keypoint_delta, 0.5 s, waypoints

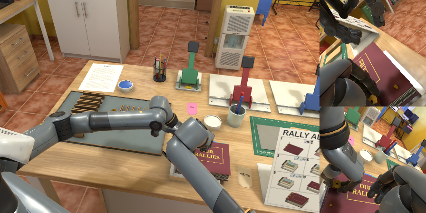R 148 683 550, 0 100 -1, 57 1 82, 31, tips 16 23 123, 26 71 125, 6 71 125, -13 40 67. L 108 774 631, -1 100 3, -98 -2 19, 15, tips 17 -32 123, 25 -61 124, 6 -65 124, -14 -43 56. Base. Camera 870, 2 65 76, 100 -3 0

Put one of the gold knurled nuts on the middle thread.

R500500500497500496502500503t500498500i500502500m500502500r500500499 L500499500482500503517501496t500511500i501489500m500490500r500501504 B500500500
